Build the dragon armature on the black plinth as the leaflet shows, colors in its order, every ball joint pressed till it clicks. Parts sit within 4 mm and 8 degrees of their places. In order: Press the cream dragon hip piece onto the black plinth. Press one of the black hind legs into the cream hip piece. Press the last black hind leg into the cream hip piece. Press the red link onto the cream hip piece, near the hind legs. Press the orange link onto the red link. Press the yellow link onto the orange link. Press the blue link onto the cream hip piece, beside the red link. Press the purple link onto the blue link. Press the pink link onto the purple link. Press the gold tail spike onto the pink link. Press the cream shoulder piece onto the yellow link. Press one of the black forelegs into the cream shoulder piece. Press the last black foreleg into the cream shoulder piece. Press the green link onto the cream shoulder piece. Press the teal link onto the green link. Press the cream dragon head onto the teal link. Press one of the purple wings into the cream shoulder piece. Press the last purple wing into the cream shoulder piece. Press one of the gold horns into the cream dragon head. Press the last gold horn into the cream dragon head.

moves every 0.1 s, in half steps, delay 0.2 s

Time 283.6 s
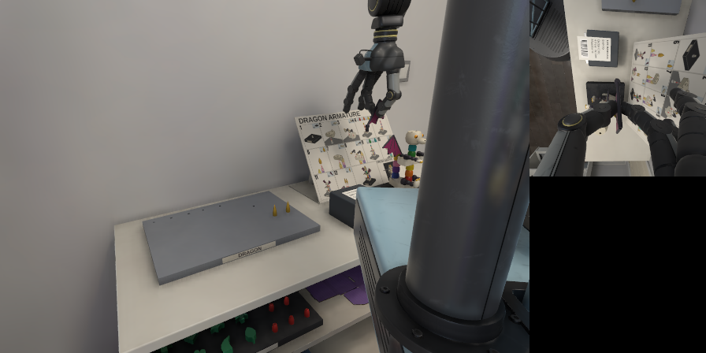C520 R586526464500600505454496589000t500489675i530595676m500510677r470594676e591399361

R606506550
R603518553499500498500
R599536555
R588552554
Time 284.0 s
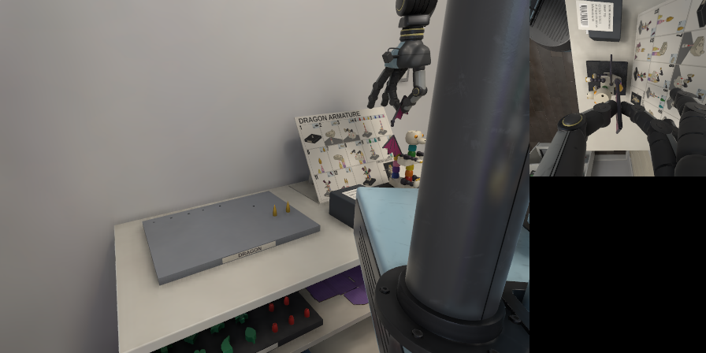C520 R608527475501600505455496589000t500489675i530595676m500510677r470594676e599404370

R569570546501502497500
R548578534
R524572519501500497500
R510554509
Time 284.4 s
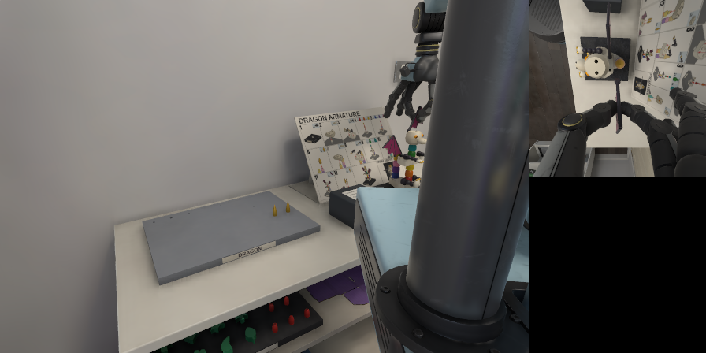C520 R622539484502600504455497589000t500489675i530595676m500510677r470594676e606413382

R501530502
hold
hold
R499498498
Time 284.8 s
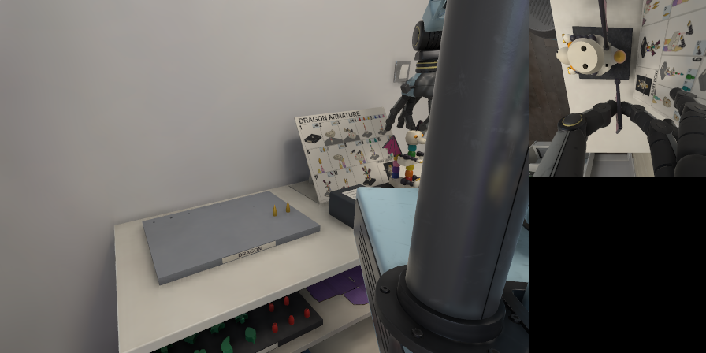C520 R624547486502600504455497589000t500489675i530595676m500510677r470594676e607416386

hold
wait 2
R497476497
R491448492
R474420479
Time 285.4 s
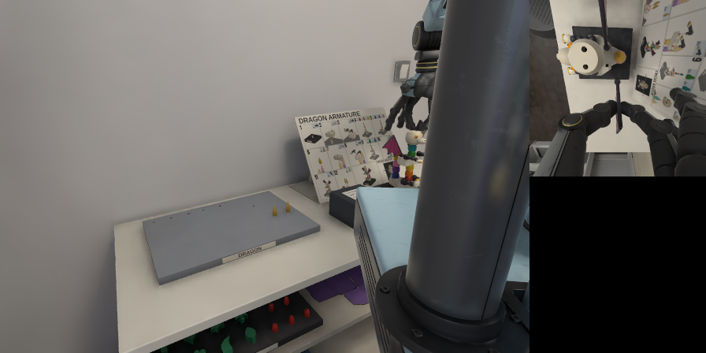C520 R624547485502600504455497589000t500489675i530595676m500510677r470594676e607415385

R455414467
R431424454
R416442446501500502500
R403462447
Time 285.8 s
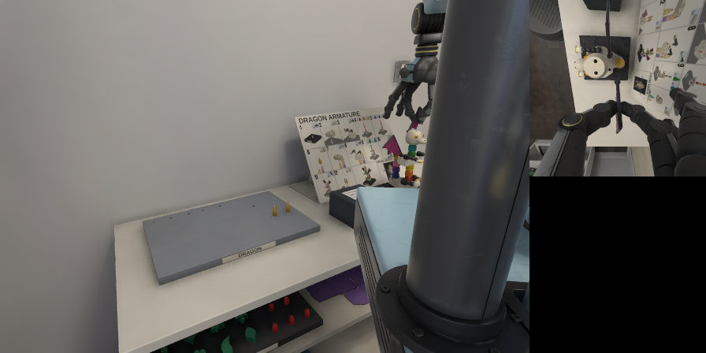C520 R617531481502600505455497589000t500489675i530595676m500510677r470594676e602407374

R398476449
R392490450
R391500455499498503500
R391508459
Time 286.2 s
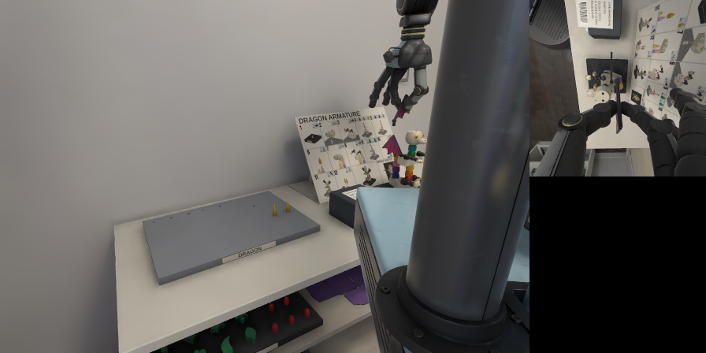C520 R598524470502600506455496589000t500489675i530595676m500510677r470594676e593400363

R390514464
R387518467
R387524471499500503500
R388528477
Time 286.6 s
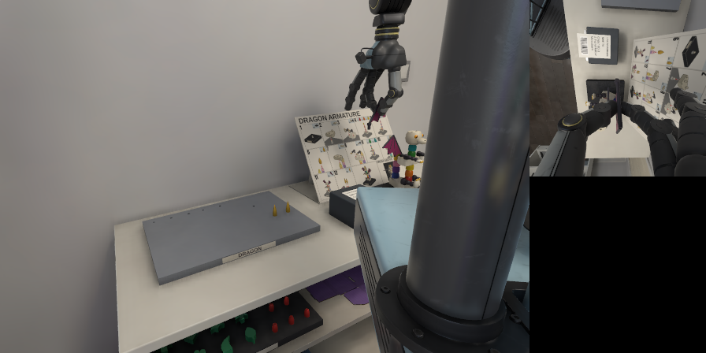C520 R576526461501600506454496589000t500489675i530595676m500510677r470594676e587397359

R390532481499498503500
R389536485
R390540487
R390542494
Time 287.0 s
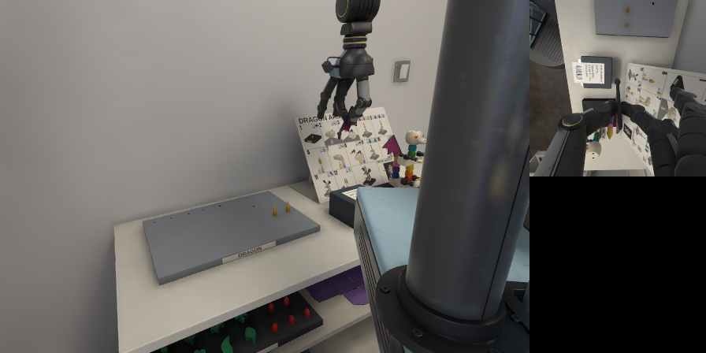C520 R554532456500600505454496589000t500489675i530595676m500510677r470594676e580399361

R391546495501500502500
R394550500
R396554504501498504500
R397558508
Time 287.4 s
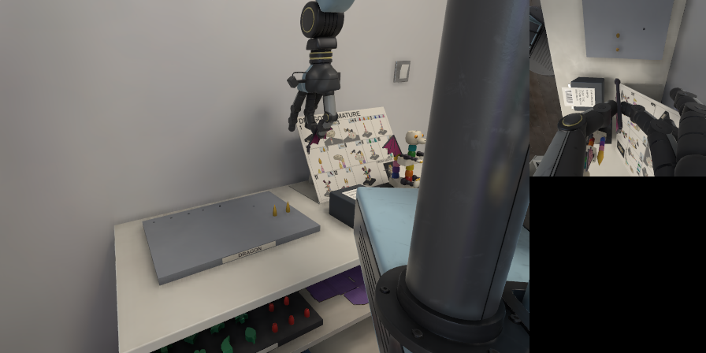C520 R532541454500600505454496589000t500489675i530595676m500510677r470594676e571403369

R402562510
R405568514
R412574515501500502500
R425580515
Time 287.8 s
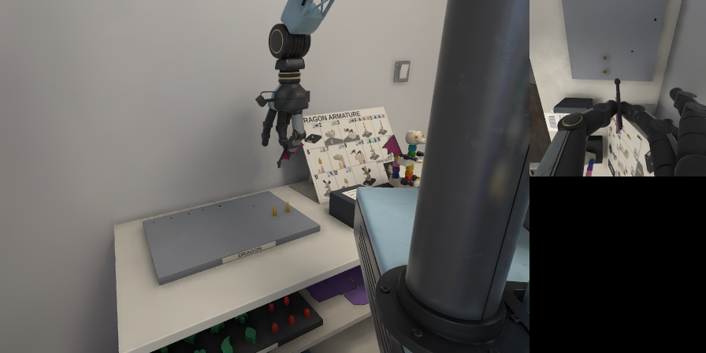C520 R511553456499600505453495588000t500489675i530595676m500510677r470594676e560412379

R442578516
R466566512
R485548505
R496526501
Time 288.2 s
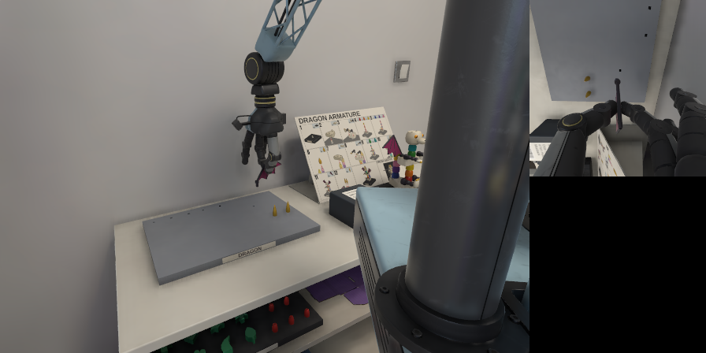C520 R497569458499600504453496588000t500489675i530595676m500510677r470594676e550423389

hold
hold
hold
hold
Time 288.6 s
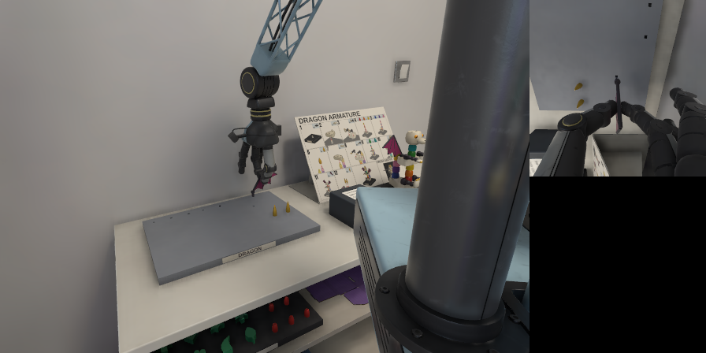C520 R495574459498600505453495588000t500489675i530595676m500510677r470594676e549424390

hold
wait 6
R508482497
R519462493
R542440488
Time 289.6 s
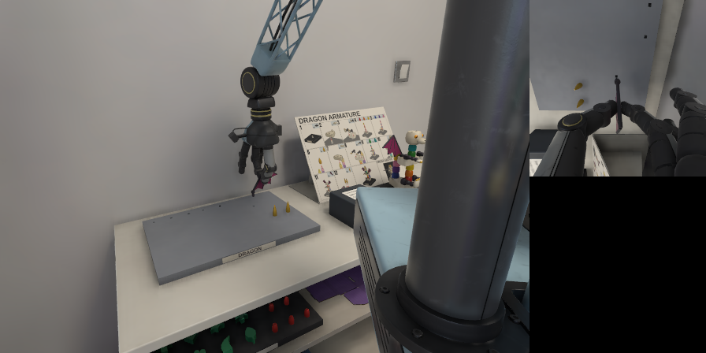C520 R496573459498600505453495588000t500489675i530595676m500510677r470594676e549424390

R566432482
R585430481
R593434483500500500500
R597438486
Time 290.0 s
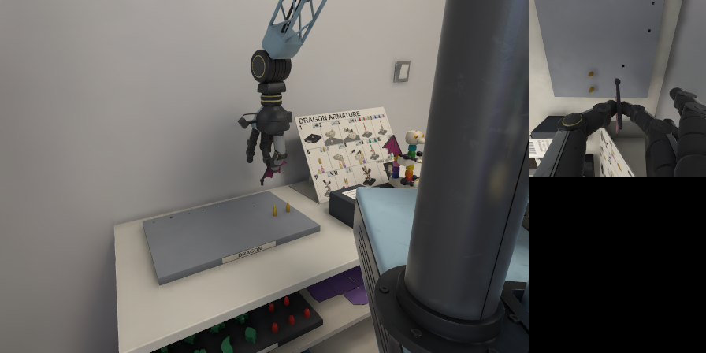C520 R507560456498600505453494588000t500489675i530595676m500510677r470594676e559414382

R600442489
R601446493
R602450496
R603452498500500500500
